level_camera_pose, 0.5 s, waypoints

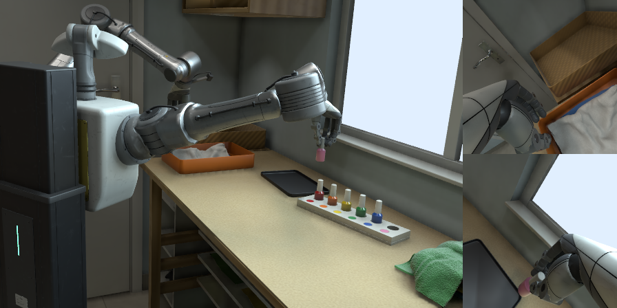R 309 342 1542, 0 100 0, 80 0 61, 8, tips 16 37 134, 25 61 137, 6 60 135, -11 53 132. L -168 350 1810, 5 99 -9, 46 -11 -88, 28, tips 15 -28 134, 25 -72 135, 6 -73 136, -11 -73 131. Base. Camera 517, 1 25 97, 100 -5 0
R577586636500600500580500561008t500500500i500500500m500500500r500500500 L458587703505599491546489412028t500500500i500500500m500500500r500500500 B500500500

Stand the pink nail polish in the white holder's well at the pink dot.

R586585616500600500580500561000t500510498i498491497m501499500
